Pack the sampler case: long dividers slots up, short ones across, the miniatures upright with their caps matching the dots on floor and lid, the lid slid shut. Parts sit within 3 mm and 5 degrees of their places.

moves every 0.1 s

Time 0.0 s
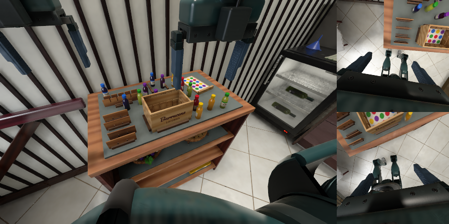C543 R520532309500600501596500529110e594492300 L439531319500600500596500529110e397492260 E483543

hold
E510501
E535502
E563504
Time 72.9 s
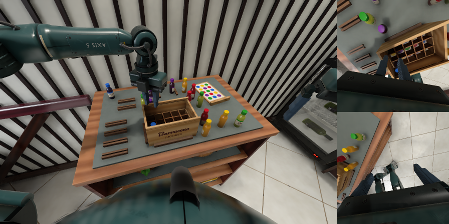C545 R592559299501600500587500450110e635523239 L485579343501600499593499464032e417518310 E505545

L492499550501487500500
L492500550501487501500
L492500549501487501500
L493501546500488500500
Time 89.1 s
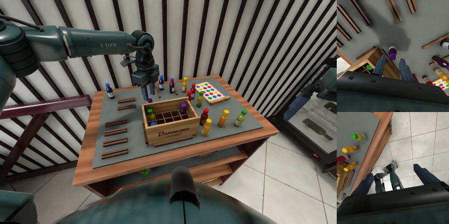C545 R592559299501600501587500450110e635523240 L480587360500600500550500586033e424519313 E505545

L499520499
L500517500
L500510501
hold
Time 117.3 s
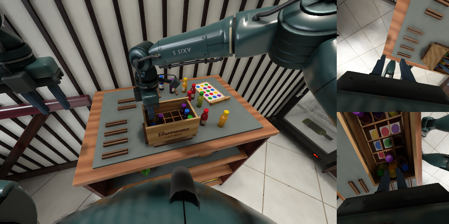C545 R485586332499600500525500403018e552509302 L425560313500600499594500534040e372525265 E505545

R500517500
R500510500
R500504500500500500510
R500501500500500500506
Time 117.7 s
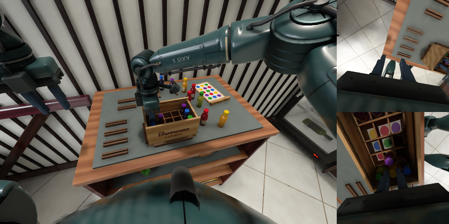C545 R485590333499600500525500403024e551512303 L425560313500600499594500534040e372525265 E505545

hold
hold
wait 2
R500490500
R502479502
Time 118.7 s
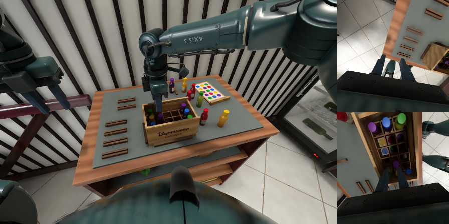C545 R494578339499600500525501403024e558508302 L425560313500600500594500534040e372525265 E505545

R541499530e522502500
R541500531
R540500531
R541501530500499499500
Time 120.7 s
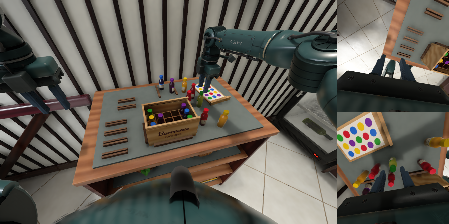C545 R542585375500600501526501403035e571523305 L425560313500600500594500534040e372525265 E505545

R499520500
R500517500
R500510500
hold
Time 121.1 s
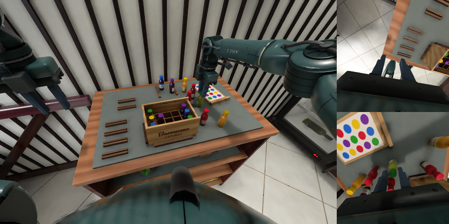C545 R542591375500600501526501403029e571526306 L425560313500600499594500534040e372525265 E505545

hold
R500500500500500500471
hold
hold
hold
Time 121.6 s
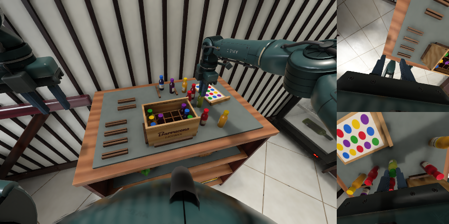C545 R542591375500600501526501403018e571526306 L425560313500600499594500534040e372525265 E505545

R500498500
R500488500
R499476499
R496462496
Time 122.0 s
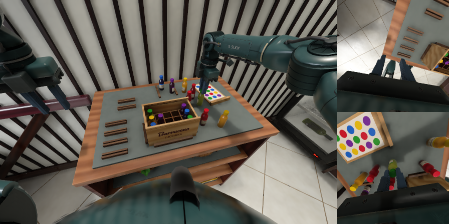C545 R542586375500600501526501403018e571524305 L425560313500600499594500534040e372525265 E505545

R492453493
R486451487e499470492
R480456481e499469491
R474464475
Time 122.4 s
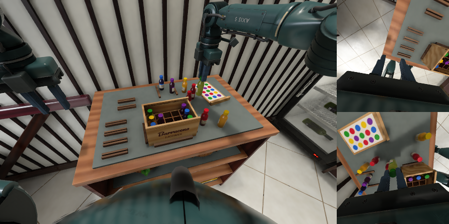C545 R536566369500600501526501403018e571511302 L425560313500600499594500534040e372525265 E505545

R468472470
R464481465
R463489464
R464495465
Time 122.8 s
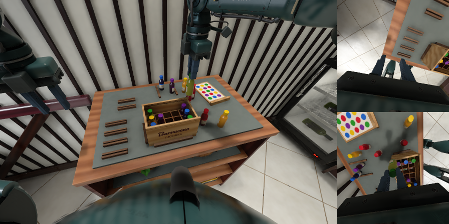C545 R521557355501600501526501403018e571502298 L425560313500600499594500534040e372525265 E505545

R465499467
R469501470e491489495
R474502475
R480504480
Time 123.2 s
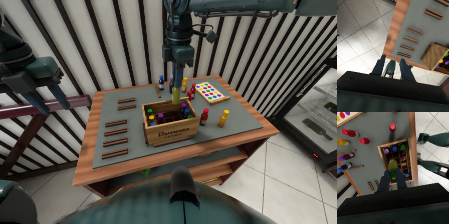C545 R509557343501600501526501403018e567497296 L425560313500600499594500534040e372525265 E505545

R484506485
R490508491
R496508496
hold
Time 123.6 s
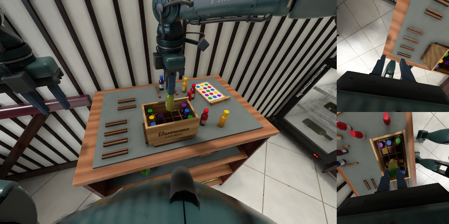C545 R503560337500600501526501403018e566498296 L425560313500600499594500534040e372525265 E505545

R500502501
hold
R500500500
R500501500
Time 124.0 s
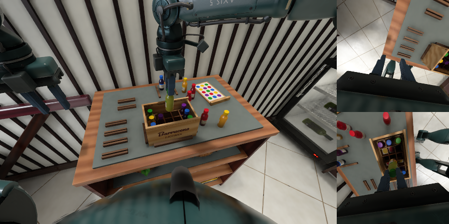C545 R503561337500600501526501403018e566498297 L425560313500600499594500534040e372525265 E505545

R500509500
R500519500
R500529499500499500500
R500534500
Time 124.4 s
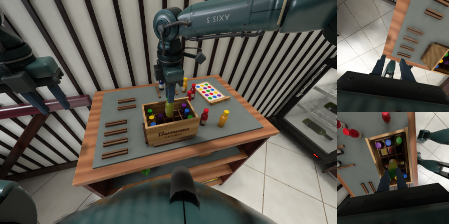C545 R502570337500600501527501404018e566501298 L425560313500600499594500534040e372525265 E505545

R501531500
R500525500e499508504
R500525499e498508504
R500527499e498511505
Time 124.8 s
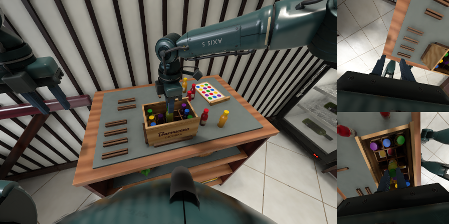C545 R503583337500600501527501404018e565506301 L425560313500600500594500534040e372525265 E505545

R500525500e498511504
R500518500e498508503
R500510500
R500504500500500500510
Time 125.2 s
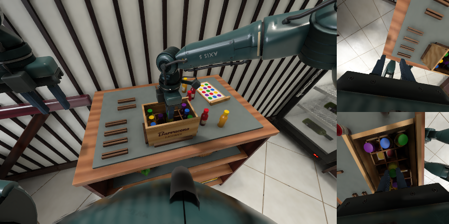C545 R503589337500600501527501404018e565509302 L425560313500600499594500534040e372525265 E505545

R500501500500500500506
hold
hold
hold
hold
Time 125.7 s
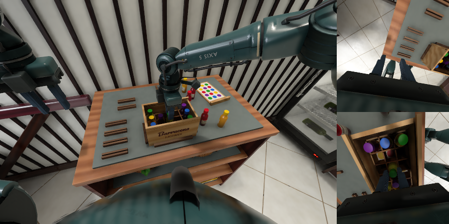C545 R503589337500600501527501404024e565510302 L425560313500600499594500534040e372525265 E505545

R500489500
R503479500500499500500
R516479502500494500500
R530485503500489500500
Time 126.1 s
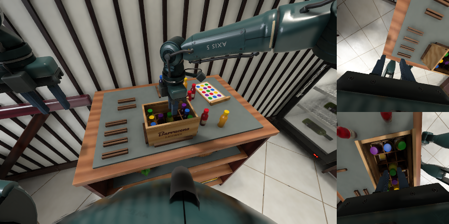C545 R507582338500600501533501405024e568507301 L425560313500600500594500534040e372525265 E505545

R540492504500485501500
R545497503499483500516
R547500503499482499500e536502490
R547501504500482500500e534501488
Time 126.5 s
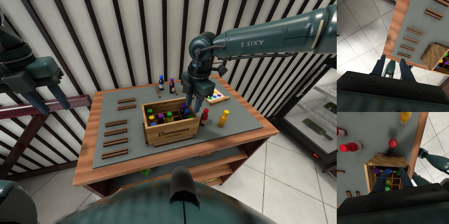C545 R527581339500600501556500417040e584507297 L425560313500600500594500534040e372525265 E505545

R546500504500482500500
R546500504500482500500
R544500504500483499500
R541500504500485499500
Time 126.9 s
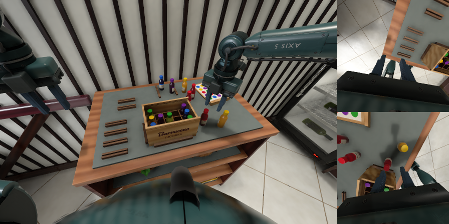C545 R547581341500600501575500434040e598509291 L425560313500600499594500534040e372525265 E505545

R535500503500486500500
R530500503500488500500
R525500502500490499500
R519501502500493499500
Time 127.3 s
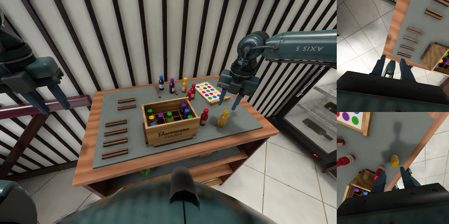C545 R559581342500600501585500448040e607512286 L425560313500600499594500534040e372525265 E505545

R511504501500496500500e504501497
R504507501
hold
R499502500
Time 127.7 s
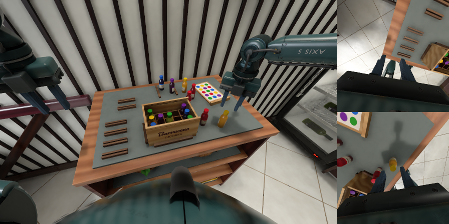C545 R561583342500600501587500450040e608513285 L425560313500600499594500534040e372525265 E505545

hold
hold
R500509500500500500489
R500518500
R500520500
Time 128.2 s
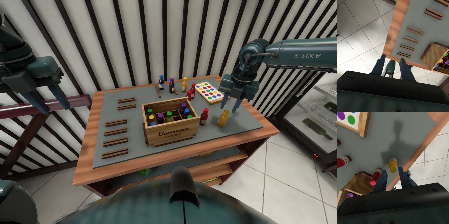C545 R561587342500600501587500450029e608514286 L425560313500600500594500534040e372525265 E505545

R500517500
R500510499
hold
hold
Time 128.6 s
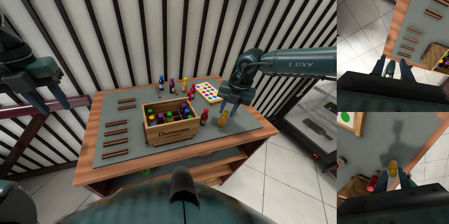C545 R561591342500600501587500450029e608516286 L425560313500600499594500534040e372525265 E505545

R500499501500500500471
hold
R500500500
hold
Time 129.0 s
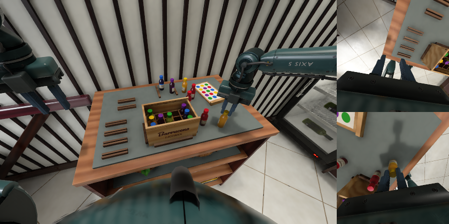C545 R561591342500600501587500450018e608516286 L425560313500600499594500534040e372525265 E505545

R500499500
R500490500
R498478500
R494464498500499500500e496482496
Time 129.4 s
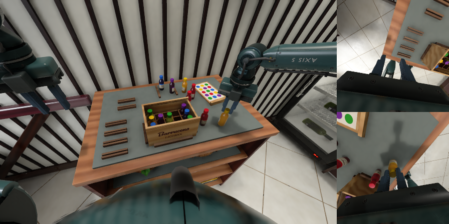C545 R561586342500600501587500450018e608515286 L425560313500600499594500534040e372525265 E505545

R488455497500497500500
R478455495500494500500
R469461493500493500500
R461469491500491500500
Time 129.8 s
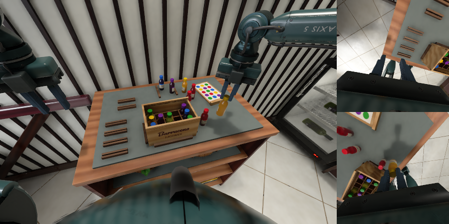C545 R552568340500600501590500457018e604506285 L425560313500600499594500534040e372525265 E505545

R455477489500490500500e474484510
R452484488500489500500e471486511
R451490488500489500500e470490512
R450495488499488500500
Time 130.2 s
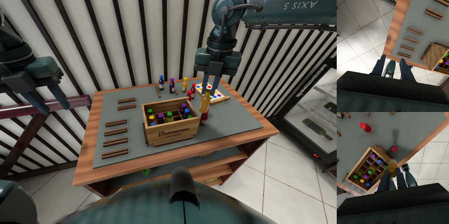C545 R531560335501600501596500472018e592500290 L425560313500600499594500534040e372525265 E505545

R450498488500488500500
R453499488500489501500
R457500489500490501500
R462500491500491500500e470498507
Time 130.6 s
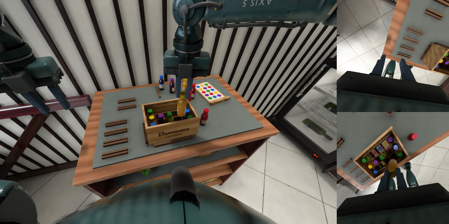C545 R510560330500600500599500488018e577500295 L425560313500600499594500534040e372525265 E505545

R466500492500492500500e473498505
R473500494500494501500e478498503
R479501495500495501500e483500503
R486501497500497500500
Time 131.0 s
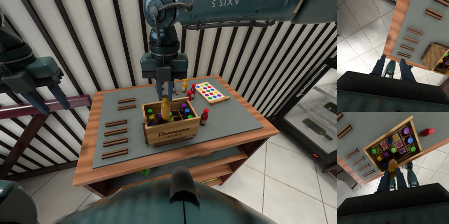C545 R498560327500600500600500499018e567499297 L425560313500600499594500534040e372525265 E505545

R493503498
R498502499
hold
R500500500
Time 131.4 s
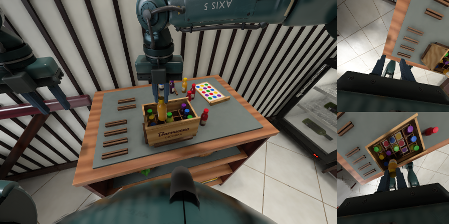C545 R496561326500600500600500499018e565500298 L425560313500600499594500534040e372525265 E505545

hold
R500502500
R500510500500499501500
R500519500
R500528501
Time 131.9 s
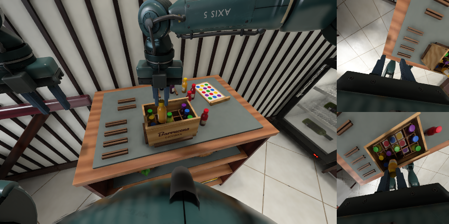C545 R496565326500600500600500500018e566502299 L425560313500600499594500534040e372525265 E505545

R500534500
R500531500
R500524500
R500525500
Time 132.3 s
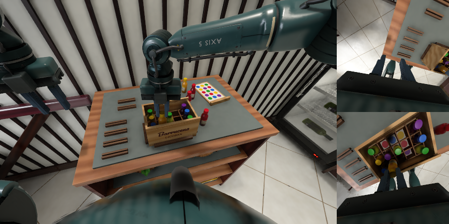C545 R496578327500600500600500500018e566508301 L425560313500600499594500534040e372525265 E505545

R500528500e497510504
R500524500
R500517499
R500510499
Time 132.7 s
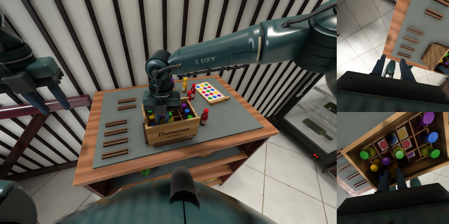C545 R496588327500600500600500500018e565512303 L425560313500600499594500534040e372525265 E505545

R500505500500500500510
R500501500500500500506
hold
R500500500
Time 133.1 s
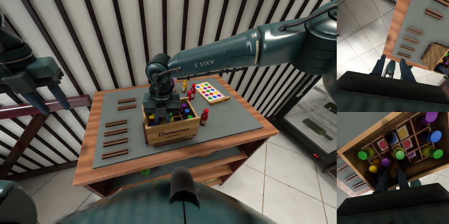C545 R496590326500600500600500500024e564512303 L425560313500600499594500534040e372525265 E505545

hold
hold
R500490500
R502481501
R513479506
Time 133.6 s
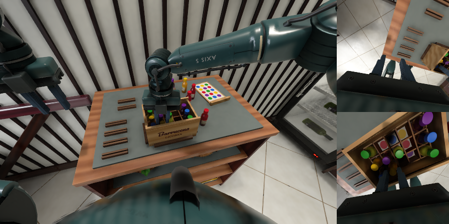C545 R496586327499600501600501500024e565511303 L425560313500600499594500534040e372525265 E505545

R527483511
R538490515
R544497518500500500516e532499493
R545500519
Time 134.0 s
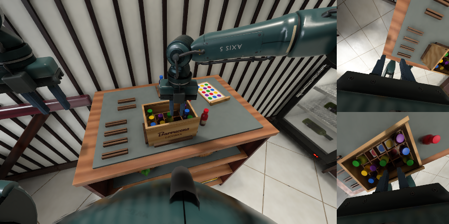C545 R511581333499600501600501500027e578509300 L425560313500600499594500534040e372525265 E505545

R544500518
R541501517500500499500
R538501515
R533500513
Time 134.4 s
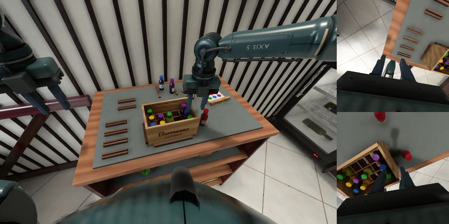C545 R527581339500600501600500500040e589511296 L425560313500600499594500534040e372525265 E505545

R529500512
R523500510
R517501507e506499496
R509504504
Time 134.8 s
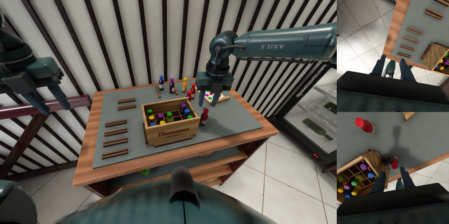C545 R540581344500600500600500500040e595512294 L425560313500600499594500534040e372525265 E505545

R503506501
R500505500
R500502500
hold
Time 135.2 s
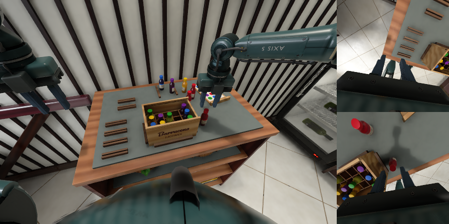C545 R541583345500600501600500500040e595512294 L425560313500600499594500534040e372525265 E505545

hold
R500509500500500500489
R500518501
R500520501
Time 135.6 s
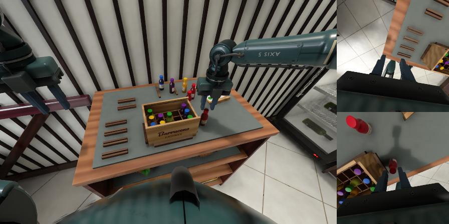C545 R541588345500600500600500500029e595514295 L425560313500600499594500534040e372525265 E505545

R500517500
R500510499
hold
hold
R500500501500500500471
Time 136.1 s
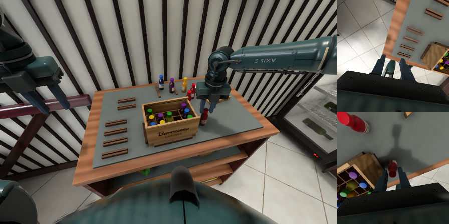C545 R541591345500600501600500500029e595517296 L425560313500600499594500534040e372525265 E505545

hold
hold
hold
R500498500
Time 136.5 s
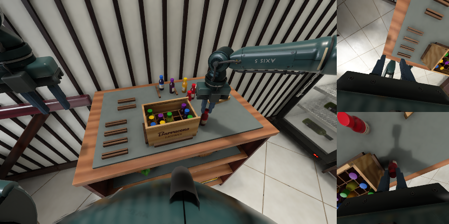C545 R541591345500600501600500500018e595517296 L425560313500600499594500534040e372525265 E505545

R500488500
R499476499
R496463498
R493453497e495477494
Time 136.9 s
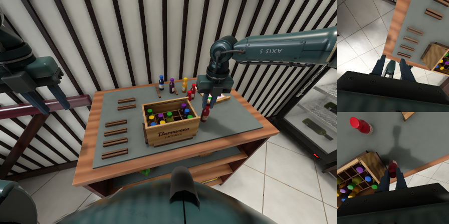C545 R540582345500600501600500500018e595513294 L425560313500600499594500534040e372525265 E505545

R487450495e491475494
R479453491e487477496
R470462486
R463471483
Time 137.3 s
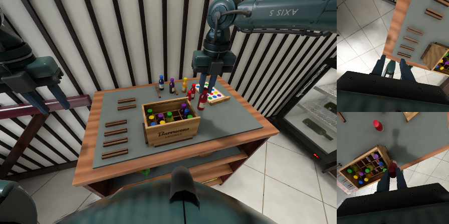C545 R531562341500600501600500500018e589503292 L425560313500600499594500534040e372525265 E505545

R459482481
R458491482
R462498483
R468502486e478494503
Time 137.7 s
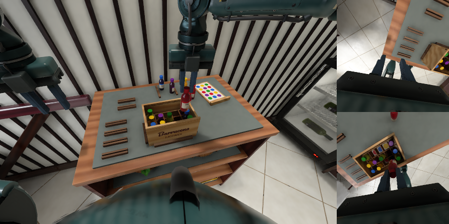C545 R514557333501600501600499500018e579499295 L425560313500600499594500534040e372525265 E505545

R475504488
R481506491
R488508495
R495508498
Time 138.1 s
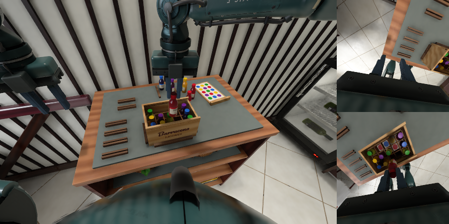C545 R505559329500600501600500500018e573498296 L425560313500600499594500534040e372525265 E505545

R500505500
R500502500
hold
hold
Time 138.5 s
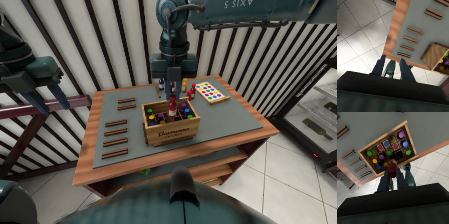C545 R505561329500600500600500500018e572499296 L425560313500600499594500534040e372525265 E505545

R501509500
R501520501499501499500
R500530501
R500534501
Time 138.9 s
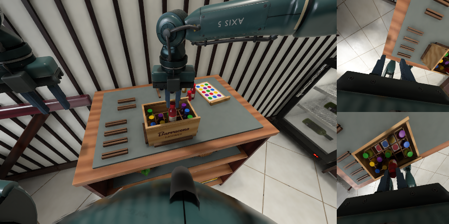C545 R505571329501600499600499499018e572502298 L425560313500600499594500534040e372525265 E505545

R500530500e498510505
R500525500
R500525500
R501528500
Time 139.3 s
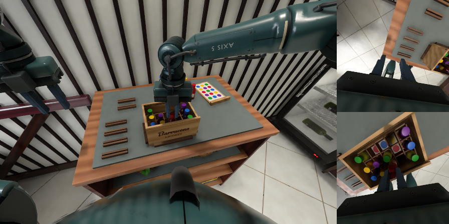C545 R505582329501600500600499499018e571507300 L425560313500600499594500534040e372525265 E505545

R500524500
R500518499
R500510499
R500505500500500500510
